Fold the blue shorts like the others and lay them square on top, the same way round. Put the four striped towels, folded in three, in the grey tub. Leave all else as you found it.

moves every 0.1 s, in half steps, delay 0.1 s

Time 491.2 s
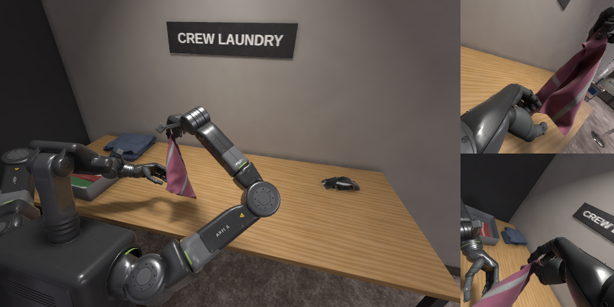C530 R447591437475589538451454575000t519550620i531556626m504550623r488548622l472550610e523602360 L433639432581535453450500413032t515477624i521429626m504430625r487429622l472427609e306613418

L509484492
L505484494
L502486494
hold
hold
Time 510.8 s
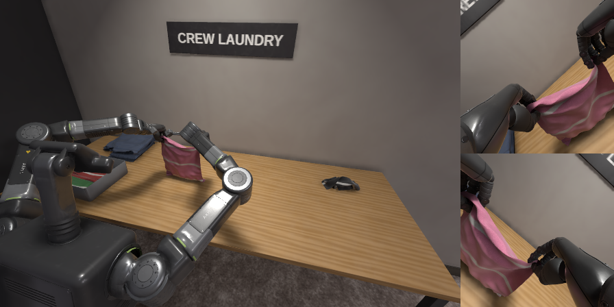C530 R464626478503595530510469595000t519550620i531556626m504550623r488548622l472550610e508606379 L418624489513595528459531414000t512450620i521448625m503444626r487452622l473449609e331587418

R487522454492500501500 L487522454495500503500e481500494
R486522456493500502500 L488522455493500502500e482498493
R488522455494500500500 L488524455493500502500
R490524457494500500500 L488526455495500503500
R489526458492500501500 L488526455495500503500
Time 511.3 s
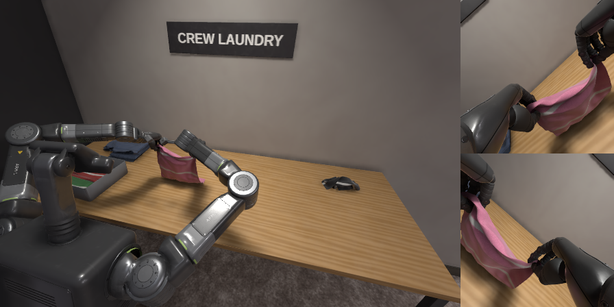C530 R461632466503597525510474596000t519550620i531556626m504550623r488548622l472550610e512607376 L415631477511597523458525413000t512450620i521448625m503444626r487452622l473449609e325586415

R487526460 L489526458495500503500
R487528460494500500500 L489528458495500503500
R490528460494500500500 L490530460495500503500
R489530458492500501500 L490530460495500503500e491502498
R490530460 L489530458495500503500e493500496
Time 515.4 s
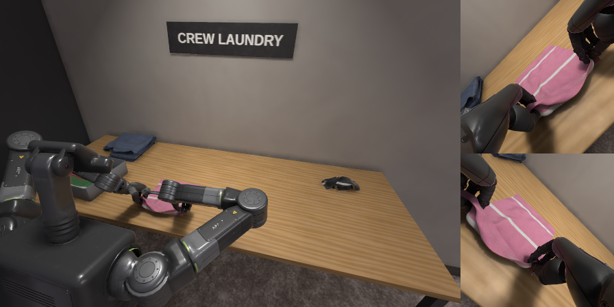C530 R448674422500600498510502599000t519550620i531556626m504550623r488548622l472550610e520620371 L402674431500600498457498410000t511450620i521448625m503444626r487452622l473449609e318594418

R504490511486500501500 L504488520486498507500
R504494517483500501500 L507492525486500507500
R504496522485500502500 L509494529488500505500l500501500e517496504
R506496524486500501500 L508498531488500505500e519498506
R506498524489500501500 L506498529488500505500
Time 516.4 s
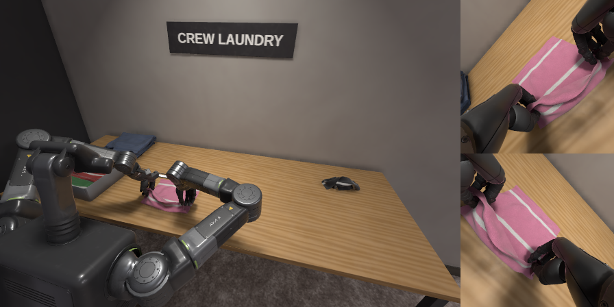C530 R450673431497597475509525596000t519550620i531556626m504550623r488548622l472550610e516619376 L405672444489597477460474412000t511450620i521448625m503444626r487452622l473450609e325594420

R501514511494500500500 L502516513495498503500
R501510508 L502512510
R500506506497500500500 L500508506499500502500
R500502503 L500504503
hold
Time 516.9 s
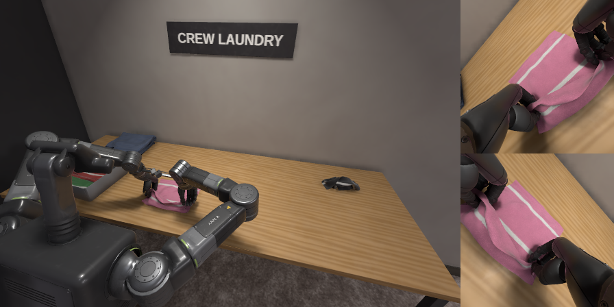C530 R450677434497595470509530595000t519550620i531556626m504550623r488548622l472550610e514621378 L406677448487595472461469413000t511450620i521448625m503444626r487452622l473450609e329597423

hold
R500498497
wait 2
R500498503 L500498503
R501498508501502498500 L502498507501498498500
R501498514503502500500 L502498510
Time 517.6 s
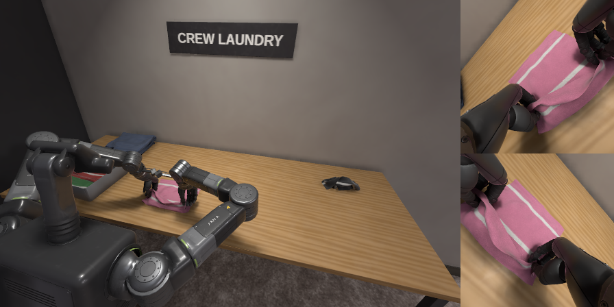C530 R451677435497595470509531595000t519550620i531556626m504550623r488548622l472550610e514621378 L406677448487595472461470413000t511450620i521448625m503444626r487452622l473450609e329597423

R502498515506502500500t500521488 L501498514504498498500t507479489
R504498514508500499500t499514493i489484493m500497498r500502500l500502500 L502498513507500498500t506486494i499513494m501509496r500498500l500498500
R502500510508500499500t497499501i490491497m500503501r500506500l499506500 L502500510508500497500t505501501i499503498m501504498r500494500l499494500e503498500
R502500507511500499500t497486504i492500499m500508502r500506499l500507500 L502500507510500495500t504514504i499495500m501498499r501494499l499490500e501496498
R502500504511500499500t497486504i496497498m500507502r500507500l500506500 L500498506512500495500t504514504m501500499r500493500l500495500
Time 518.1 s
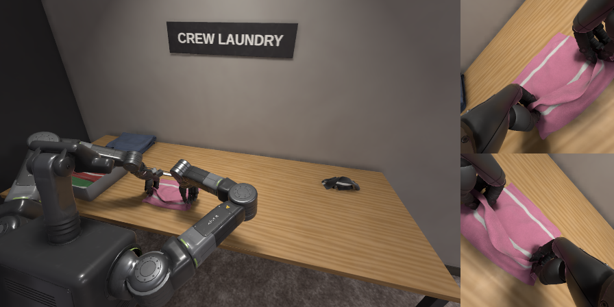C530 R451677439497597474510526596000t518550620i526559627m504550623r488550622l472552610e513621379 L407677452490597476462474411000t512450620i522447625m503443626r487450622l473448609e329598423

R503500503513500498500t496479504i496500497m500513502r500508500l500507500 L500498503512500495500t505520504i499491500m501496498r500492500l500494500
R502500501513500498500t497487502i498500498m500507501r500505500l500504500 L499500502512500495500t502510502i500495500m500498500r500495500l501496500
R500498503514500499500t499491500i499506500m500507500r500507500l500507500 L500498503512500495500t500507500i500494500m500494500r500493500l500493500
R500498503514500499500t500499500i500504501m500501500r500504500 L502498504512500495500t499502500i500498501m500497501
R502500504514500499500t501498500i501507501m500504500r500507500l500507500 L502498504512500495500t499504500i500495500m500494500r500494500l500493500
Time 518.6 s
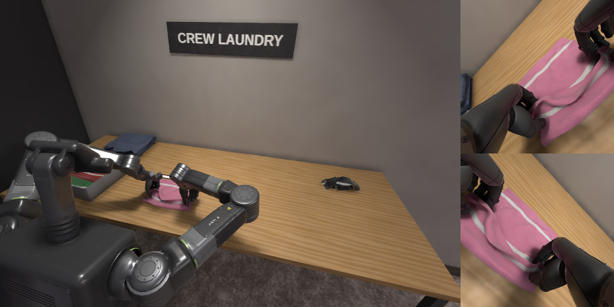C530 R452677441498599485510515598017t514529625i520560624m504563625r488560621l472562610e515622377 L407678453494599486461485409016t516469625i521438625m504439625r488439621l473438609e327597422

R502500504511500499500t501499500i501504501m500502500r500504500 L502500504512500495500t500502500i500498500m500497500r500497500l500496500
R500498506511500499500t500496500i500506500m500505500r500506500l500506500 L500500506512500495500t500505500i500495500m500495500r500495500l500494500
R500498506513500498500t500499500i500502500m500501500r500501500l500502500 L500500506512500495500t500502500i500498500m500498500r500498500l500498500
R502500507514500499500t500495500i500505500m500505500r500505500l500505500e503498497 L502500507512500495500t500505500i500495500m500495500r500495500l500495500
R505500510514500499500t500498500i500501500m500502500r500501500l500501500 L503498508510500495500t500502500i500498500m500498500r500498500l500498500e502502501
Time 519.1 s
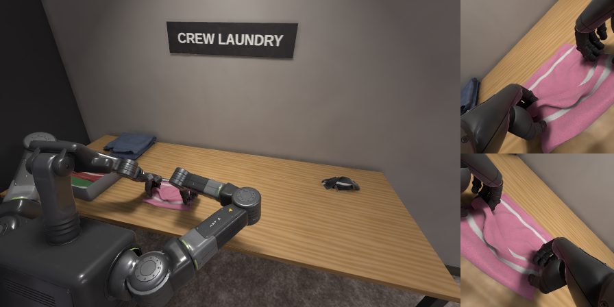C530 R452678443500600497511503599027t515526625i521568625m504568625r488568621l472570610e516623376 L408678456499600498460497408027t515474624i521433626m504432625r488432621l472430609e326598422

R505496515514500499500t500496500i500504500m500504500r500504500l500504500 L504498514511500494500t500504500i500496500m500496500r500496500l500496500e502502501
R505496518513500498500t500498500i500501500m500501500r500501500l500501500 L504498520512500495500t500502500i500498500m500498500r500498500l500498500
R507500522513500498500t500497500i500503500m500503500r500503500l500503500 L504500522514500496500t500503500i500497500m500498500r500497500l500497500
R509498526514500499500 L506498527512500495500m500498500
R508498528511502499500t500498500i500502500 L508496528510500495500
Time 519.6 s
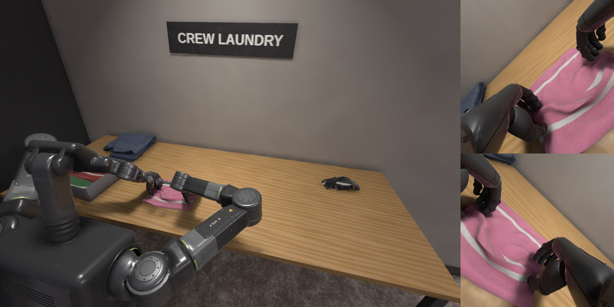C530 R454678448501600509510491599034t515522625i521571625m504571625r487572621l472574610e517623375 L409678461503600508460509409035t515478624i521428625m504428625r488428622l472425609e326600423

R508496528 L508496528505500497500
R508496528503500500500 L508494528
R508494528 L508494528
R506494527 L507494525
R506492524 L506492524
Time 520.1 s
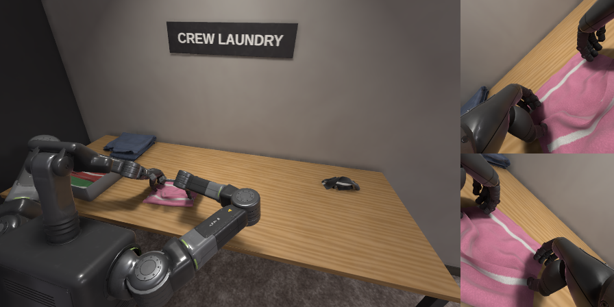C530 R456678456501599514511486598038t515520625i521573625m504573625r487574622l472575610e516624376 L411678469506599512461514409038t515479624i521427625m504426625r488426622l472424609e327602424

R507488522500500500500 L506488524e516490500
R506484521497500500500 L506486521499500502500e518488500
R504480520 L505480518496500502500
R504476517494500500500 L504476517496500502500
R504472514494500500500 L505472515496500502500
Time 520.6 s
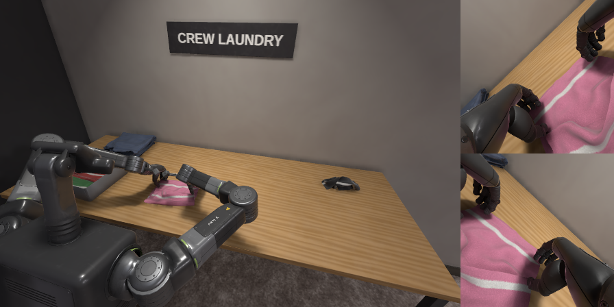C530 R457675462501599512511488599038t515520625i521573625m504573625r487574622l472575610e514624379 L413675475505599511460512409038t515479624i521427625m504426625r487426622l472424609e330600424

R502476510494500500500 L504476511495500503500
R502482507496500502500 L502480507
R502486504497500500500 L502486504497500500500
R500490500 L500492500
R498494499
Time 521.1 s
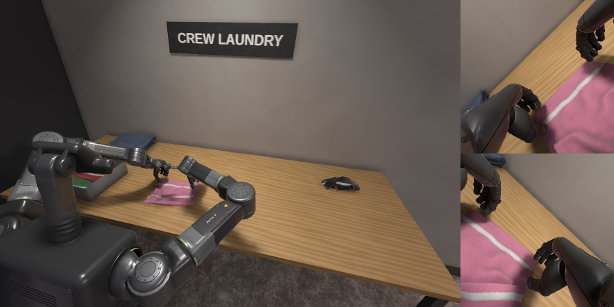C530 R458670465501600507511493599038t515520625i521573625m504573625r487574622l472575610e512621380 L414670478503600507460508409038t515479624i521427625m504426625r487426622l472424609e332598424

R498498499500500500500
R501498498
R501498498
R502498501 L500498500
R499498507 L500498503499498502500
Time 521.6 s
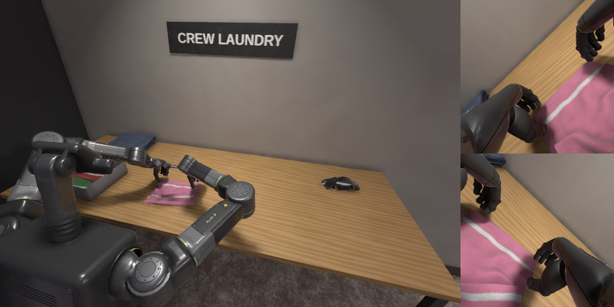C530 R458670465501600507511493599038t515520625i521573625m504573625r487574622l472575610e512621380 L414670478503600507460507409038t515479624i521427625m504426625r488426622l472424609e332598424

R498500514500498500500t500501500i500499500m500499500r500499500l500499500 L501498508499496502500
R499500520497496500500 L499500513499496502500
R497502524497496500500t501504500r500498500l500498500 L500502516499496502500m500501500
R498504527497496500500t501508499i500497500m500498500 L498504517497494500500
R499508528t500502500i500499500m500499500r500498500l501498500 L498508517497494500500i500501500r500501500l500501500
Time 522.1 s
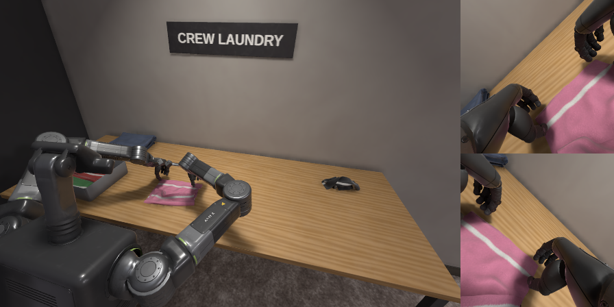C530 R458671470501600505509495599035t515523625i521572625m504572625r488572621l472574610e509621383 L414671481502600505463505407038t515479624i521427625m504427625r487426622l472424609e334599425

R499508523500498500500t500505499i500496500m500498500 L499510513
R501512514500498500500t500498500i500499500m500498500 L501512508500498500500t500499500
R500514506i500499500r500499500 L500512503500498500500e513502503
R499516502 L500516500e509506505
R498520499 L501520498e506520508
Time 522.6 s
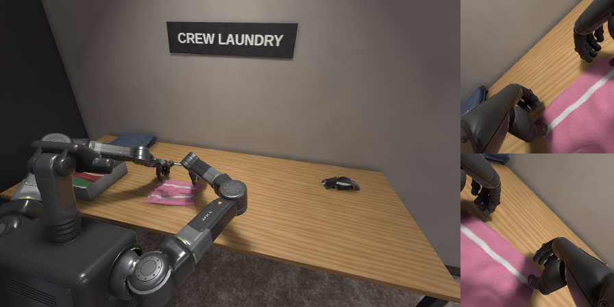C530 R458674475500600504507496600030t515525624i521569625m504569625r488570621l473572610e506623385 L413674484502600504466504406036t515479624i521428625m504427625r488427622l472425609e336601426

R500526497 L500526497e501532511
R501522498 L498522499e499530510
R501516498 L498516499e499524507
R500516497 L500516497e503516505
R498508499 L500508500
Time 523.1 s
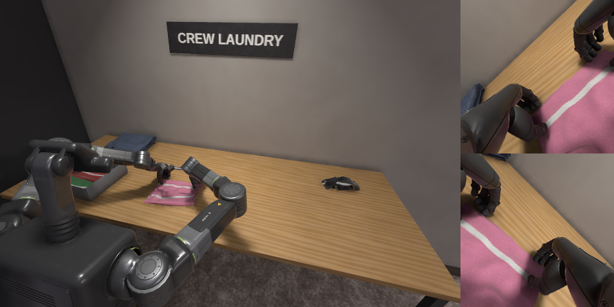C530 R458680475500600505507495600030t515524624i521569625m504569625r488570621l473572610e505626386 L414680484502600504466504406036t515479624i521428625m504427625r488427622l472425609e336606428

hold
Lt501500500
hold
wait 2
Rt500501501i500498500m500498500r500498500l500498500 L500506497t500498500i500502500m500502500r500502500l500502500
R501506496t501504500i500497500r500494500l500493500 L498506496t501496500m500501500r500506500l500506500
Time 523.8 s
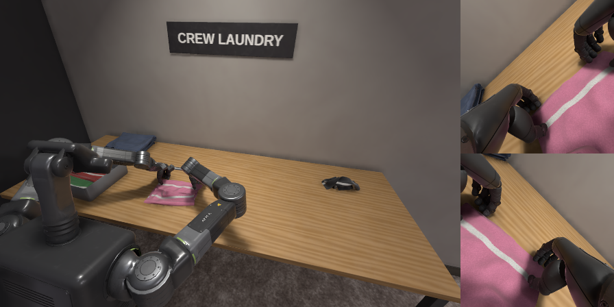C530 R458680475500600504507496600030t515525624i521569625m504569625r488570621l473572610e505626386 L414680484502600503466504406036t515479624i521428625m504427625r488427622l472425609e336606428

Rt501512498i500493499m500497499r500494500 L497506495t500499500i500502500m500502500r500502500l500501500
R501506496t502520494i500489497m500494498r500494500l500494500 L497506495503500500500t501498500i500502500r500504500l500504500
R500504494503500500500t502521493i499489496m500493498 L497506495t501488498i500507499m500504499r500504500l500504500
R500502494t502514496i499492498r500497500l500497500 L497506492t503476493i500513496m500507498
R501498493t501507498i500495499m500496500r500497500l500497500 Lt504467488i500517494m500509497r500503500l501503500
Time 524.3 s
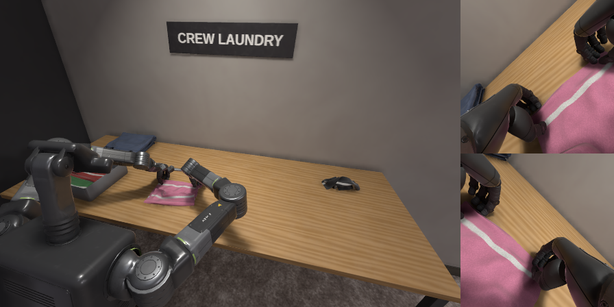C530 R458681474500600505507495600003t516543620i521558623m504563623r488562621l473564610e506626386 L413680483502600504466505406029t515475624i521432625m504430625r488433622l472431610e335606428

R501498493r500497500l500497500 L497502495503500500500t503475490i499514496m500509498r500503500l501504500
R499498492t498486505i501505502m500502502r500501500l500501500 L497498492i499510498m500507499r500504500l500504500
R499498492503500500500t499488505r500499500l500498500 L497496492503500500500i499511497r500504500l500504500
R498498493t499495503i500502501m500501501r500498500 L498498493t502488495i500513496m500504500r500505500l500505500
R500500494t500495502i500501501m500501501r500499500l500499500 L498498493t502489496r500504500
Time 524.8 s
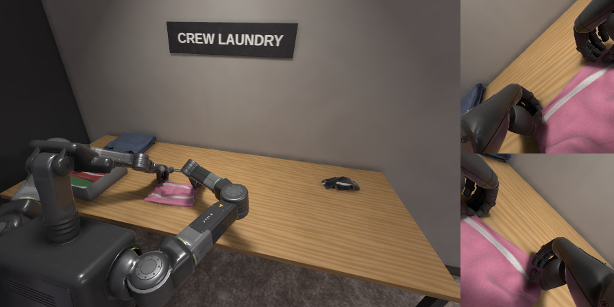C530 R458680473500600507507493600008t515538623i521561625m504561625r488560622l472561610e507626384 L413681482502600506466506406000t516454618i520441624m504442622r488439622l472437610e334606427

R500502494t500503500i500498500m500498500r500498500l500498500 L498498493501500498500t502488495m500503499r500504500l500504500
R501502493503500500500t502512496i499493498m500495499r500498500 L498500493504500498500i499513496m500504499r500503500l500503500
R499502492t503522490i499487495m500492497 L498500493t502486494i499515495r500503500
R501500493503500500500t503523489i499487495m500492497r500498500l500498499 L498500493t502484492i499516494m500505498
R500498494t502516492r500498500 L498500493t502483492i499516494r500502500l500502500
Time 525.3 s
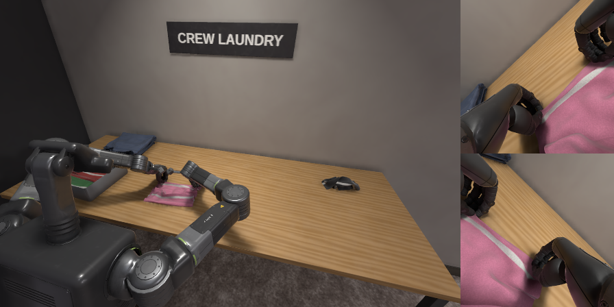C530 R458681472500600508507492599000t516549620i521556624m504555623r488557622l472559610e508626384 L412681481503600508466508406000t516454619i521442625m504444623r488445622l472443610e333606427

Rt502513494i500489496m500498499 Lt502485493m501505498
Rt500488505i500502501m500502502r500501500l500501500 Lt502487494i498515495m501504499
Rt500491504m500503502r500499500l500499500 Lt501488495i498514495r500501500l500501500
Rt501501500i499497499m500500501 Lt502482491i498518493m500506498
Rt500498502i500498501m500497501r500495500l500496500 Lt503480489i499519492r500501500l500501500
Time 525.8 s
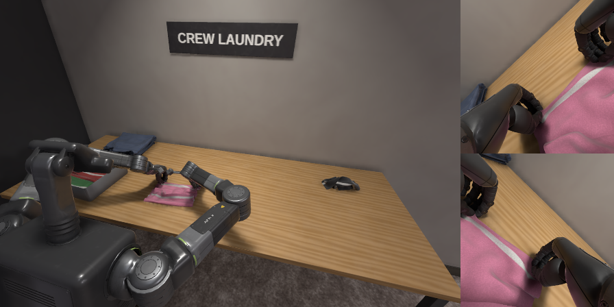C530 R458681471501600509507491599000t515544622i521558625m504556624r488555622l472557609e509626383 L412680480503600508466508406000t516454620i521442625m504445623r488447622l472445610e333606427

Rr500495500l500496500 L497500497t503479489i500520492m500507497r500501500l500501500
Rt500498502i500497501m500496501r500495500l500496500 Li500520492r500501500
Rt500501501i500495500m500495500r500495500l500496500 L498500499t503479489r500501500l500501500
Rt500502501i500494500m500494500l500496500 Lm501508497r500502500l500502500
Ri500493499 Li495518492
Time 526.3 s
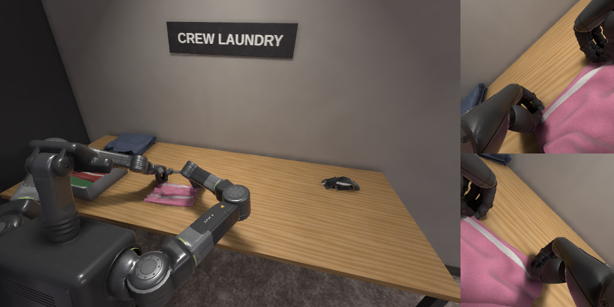C530 R458680472501600509507491599000t515544624i521555626m504551626r487548622l472551609e508626383 L412681480503600508466508406000t516452620i524444625m504445624r488448622l472446610e332606427

Rt500504499m501498499 Lt503479489
Rt502516494i499488496m501494497 Li496519492
Rt503529486i498481492m501491495
Rt504535481i497478490m501489494 Li500520492
Li502521491m501508496r500501500l500501500
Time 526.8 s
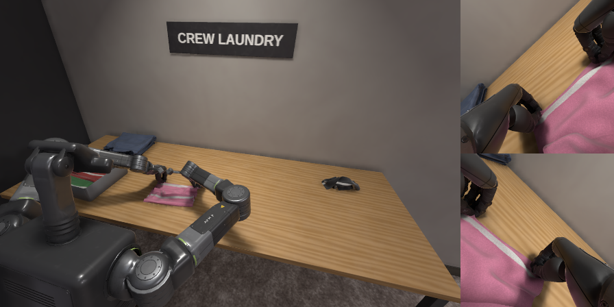C530 R457680472500600509506491599000t514546624i521552626m504548625r487547622l472549609e508626383 L412680480503600508466508406000t513451620i517443626m503445624r488450622l472448610e333606427

hold
Lt505479488m501509496
L500502497501500498500t504479488
hold
L500500497500500500500
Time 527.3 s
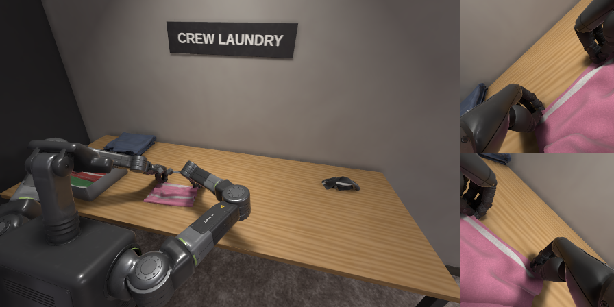C530 R458680472501600509507491599000t514548624i523552626m505548625r487547622l472549609e508626383 L412680480503600509466509406000t516451620i525445626m503445625r488451622l472449610e332606427

Lr500501500l500501500
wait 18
R500502500 L503500500
R502502504497500500500 L503500503499500502500
R502502507 L503500505496502502500
R503502508494500500500 L504498511496502502500
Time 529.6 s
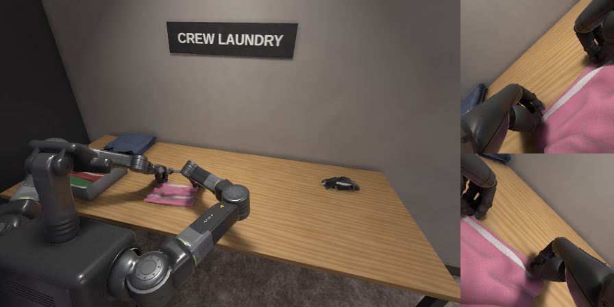C530 R458680472501600508507492599000t514548624i523552626m505548625r487547622l472549609e508626384 L412680481503600508466508406000t516451620i525445626m503445625r488452622l472450610e333606427

R505502512494500500500 L504496514496504502500
R505502515494500500500 L504494517495504503500
R504500514493500502500 L504490517493502502500
R504500511492500501500t504528485i497481491 L505488515493502502500
R505500507493500499500m500491495 L505488510493502502500t502486494i495515494m501507497r500498500l500498500
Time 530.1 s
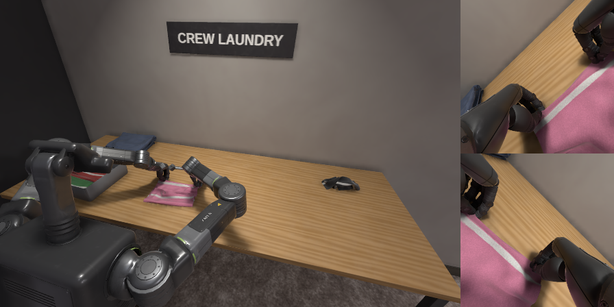C530 R458680476500600503507497600000t514548624i523551626m505548625r487547622l472549609e505626386 L413680485501600502464502407000t516451620i525445626m503445625r488452622l472450610e335606428

R503498503493500499500t505529484 L503490503495502503500t500501501i496506497m501501499r500493500l499494500
R503494500492500501500t504521490i499486494m501495497r500503500l500502501 L500494500496500502500t500512504i497499499m501497500r500493500l500489500
R501490498492500501500t503506497i500492497m502499499r500504500l500503500 L498494499496500502500t500514504i498499499r500493500l500492500e510496501
R498486499492500501500t502490501i501505500m501507500r500508500l502506500 L500496497495500503500t500518504i497496499m500494500r500493500l500494500
R498482499492500501500t501494501i500498499m501503500r500504500l500504500 L501494498495500503500t500509501i498496500m500497500r500496500l501498500
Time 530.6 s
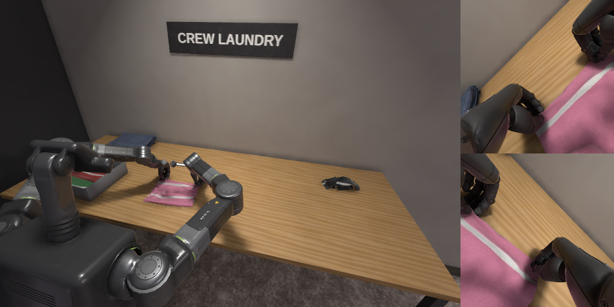C530 R459679476499600495507505600000t514547624i521554626m503549625r488550622l472551609e502625388 L413678486499600497463497407004t515462624i522443625m504443625r488443622l472440610e337606428

R500482500492500501500t501490501i500504500m500508501r500507500l500506500 L500494497495500503500t500506500i499495500m500495500r500494500l501495500
R501484498490500499500t501496500i500500499m500503500r500502500 L500492497494500500500t500501500m500498500r500497500l501497500
R500486497490500499500t501492500i500506499m500507500r500507500l500506500 L500492497493500502500t500502500i501496500m500496500r500496500l500496500
R497488495489500501500t500498500i500501499m500501499r500502500l500502500 L500490497493500502500t500502500r500497500l500497500
R498488493489500501500t500493500i500506500m500506500r500506500l500507500 L500488494492500503500t500503500i500497500m500497500r500496500l500497500
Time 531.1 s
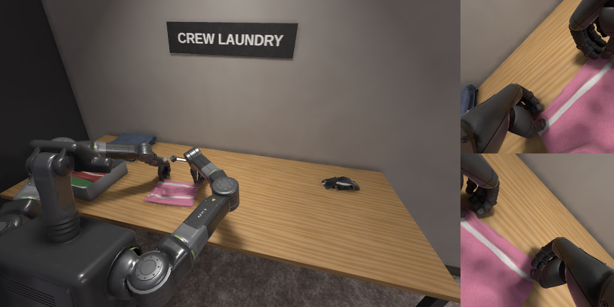C530 R459676476499599486507514599006t515536624i521557625m504558625r487558622l472559609e499623390 L413677486497600491463491408019t515470624i521437625m504436625r488437622l473434610e339606428

R498488493489500501500t500497500i500503500m500503500r500503500l500504500 L499486492492500503500i500498500m500498500l500497500
R498490493492500501500t500494500i500507500m500507500r500506500l500507500 L500486494495500503500t500502500i500498500m500498500r500498500
R498492493492500501500t500498500i500503500m500502500r500502500l500502500 L500486494495500503500t500502500m500498500r500498500l500498500
R500492494t500496500i500504500m500504500r500504500l500504500 L498488496r500499500
R498494496494500500500 L498490496497500500500
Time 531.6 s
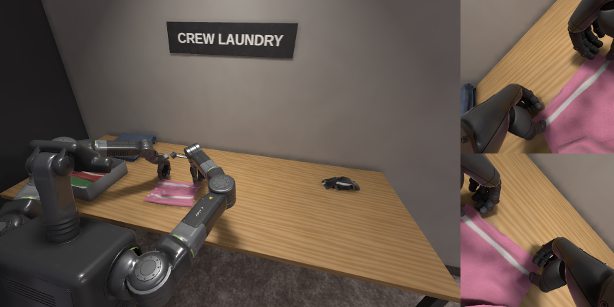C530 R458674474499597477506523597018t515531624i521564625m504564625r487564622l472566609e496622391 L413674484494599485463484408025t515473624i521434625m504433625r487432622l473431610e340605428

R498496496497500500500 Li500499500
hold
hold
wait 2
R500498497506500500500t500499500i500501500m500501500r500501500l500501500 L500498497503500500500r500499500l500499500
R500498497511500499500t500497500i500503500m500503500r500503500l500502500 L498498496507498498500t500502500i500499500m500498500r500498500l500498500
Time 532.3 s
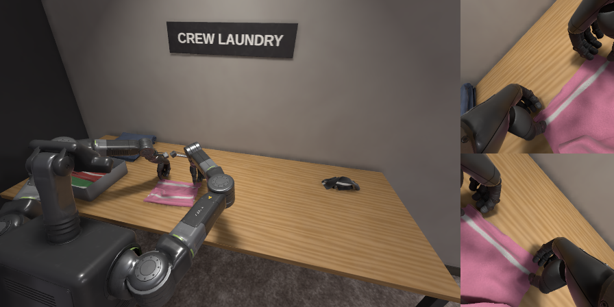C530 R458673474498597476506524597023t515528624i521566625m504566625r487566622l472568609e495621392 L413673484494599484463483409026t515474624i521433625m504433625r487432622l473430610e340605428

R498498496514500499500l500502500 L498498496511498496500
R495498496520500499500t500497500i500503500m500503500r500503500l500503500 L498498496515498495500t500503500i500497500m500497500r500498500l500497500
R494502495523500498500t500497500i500503500m500503500r500503500l500503500 L497502495517496493500
R494504495525500498500t500496500i500503500r500503500l500503500 L495504493517496493500t500503500i500497500m500498500r500497500l500497500e488490495
R494506495523500498500t500495500i500504500m500504500r500504500l500504500 L497506495515498495500m500498500
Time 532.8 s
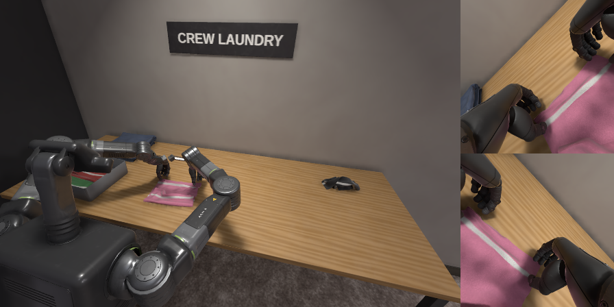C530 R457673474500600490507510599030t515525624i521570625m504570625r487570622l472572609e501622388 L413674484498600494465494407032t515477624i521430625m504430625r487430622l473427610e337604427

R495506496518500500500 L500506494514498496500t500503500i500497500m500497500r500497500l500498500
R497508497513500501500t500496500i500504500m500504500r500503500l500504500 L500510494508498497500m500498500
R498510499r500502500 L498510496504500498500
R500514497503500500500 L498512499
R500518497 L498516499
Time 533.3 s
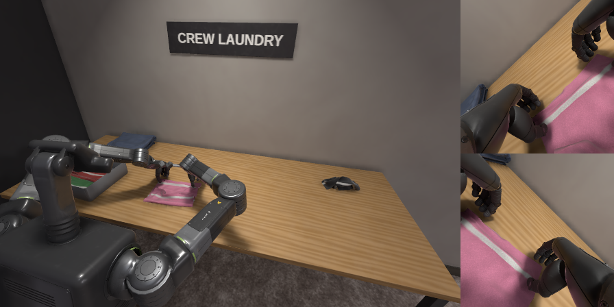C530 R456676475500600505506495600041t515519624i521575625m504575625r487575622l472577609e505623386 L412676483501600504466504406038t514480624i521427625m504427625r487426622l473425610e335603426

R500518497 L500518497
R500516497 L500516497
R500512497 L500512497
R500508497 L500510497t501500500
R500510500
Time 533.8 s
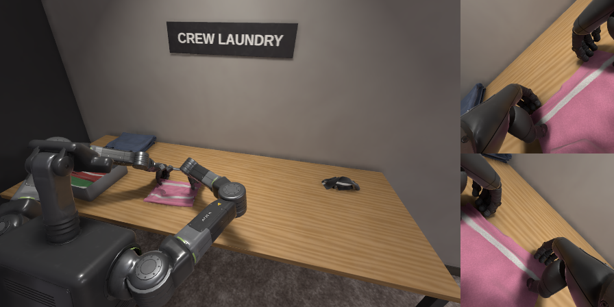C530 R456680474500600506507494600043t514518624i521576625m504576625r487576622l472578609e505626386 L412680483501600504466504406039t514480624i521426625m504427625r487426622l473425610e335605427

Rt501499501 L500510500
hold
hold
Lt502500501
R500510497t501502500i500499500m500499500r500496500l500496500 Lt502500500r500503500l500503500
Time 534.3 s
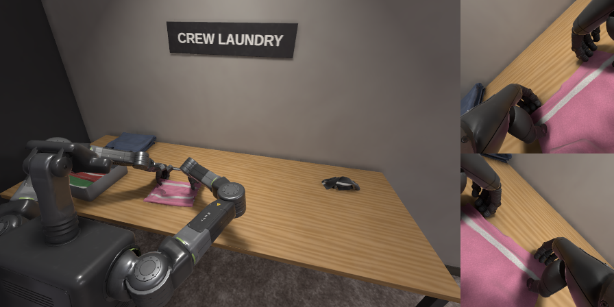C530 R456680475500600505507495600043t514518624i521576625m504576625r487576622l472578609e505626386 L412680483501600504466504406038t514480624i521426625m504427625r487426622l473425610e335605427

R500510494t501509499i500496500m501498500r500495500l500495500 L498510496t502495500i500502500m500502500r500505500l500505500
R501510493t502517497i500492499m501495499 L497510495503500500500t502487498i500506499m500504499r500505500
Rt503526493i499487497m500493498r500497500l500497500 Lt503478495i499511498m500506498
R501508496t503526492i499486497m500491498r500497500l500497500 L498508496t503477494i499511498m500506498r500502500l500502500
R500504494t502515496r500496500l500495500 L498506496t503479494i500511498m500507499r500503500l500503500
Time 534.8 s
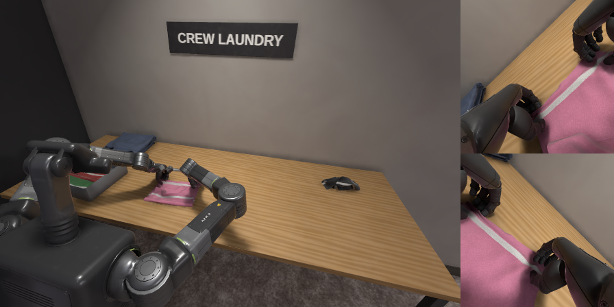C530 R456681474500600505506495600021t515533621i521567624m504571624r487571622l472573609e505626386 L412680483501600504466505406024t515470623i521432624m504430624r487431622l473429610e335606427

Rt500504500i500496500m500495500r500495500l500495500 L498502493501500498500t501489497m500506500r500505500l500504500
R501500490t499497503i500498501r500494500l501495500 L495502490t500497500m500505500r500505500l500505500
R501502490501500498500t499495503m500498501r500495500l501495500 L497502492t500500501r500505500l500505500
R499502492t499493503i500500501r500496500l500496500 L498502493502500501500t499504502i500503500m500502500r500504500l500505500
R501502493500500500500t499493503m500499501r500496500l500496500 Lt499506503i500501501m500501501r500504500
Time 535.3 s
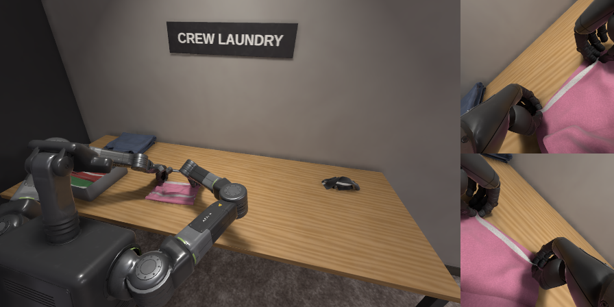C530 R456681473501600507507493600004t516543620i520560624m504563624r487562622l473564609e506626385 L412681482502600505466506406001t517455619i521439623m504439623r487438622l472436610e334606427

Rt499494503i501501501l500497500 L500502494t499507503m500500501l500503500
Rt500494502 Lt499507503i500499501r500502500
Rr500498500l500498500 Lr500502500l500502500
Rm500499501 Lt499506502
Rt499494502 Lt500507502m500500501
R498504496503500500500t499494502i500501501m500500501r500501500l500501500 L498504496501500498500i500499501r500499500
